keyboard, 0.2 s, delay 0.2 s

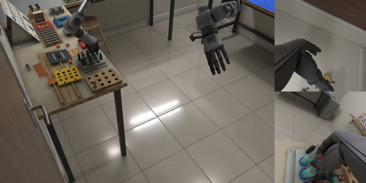R -305 914 1352, 0 100 0, 100 0 -8, 11, tips 15 33 124, 22 59 125, 5 59 125, -12 43 56, -28 40 51. L 318 652 827, 39 78 -49, 33 39 86, 96, tips 15 12 123, 26 -105 124, 5 -106 125, -16 -106 122, -40 -102 103. Base. Camera 1778, -1 69 73, 100 2 0

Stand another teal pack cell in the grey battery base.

R> z5 thumb 0 -2 0 index 0 2 0 middle 0 2 0
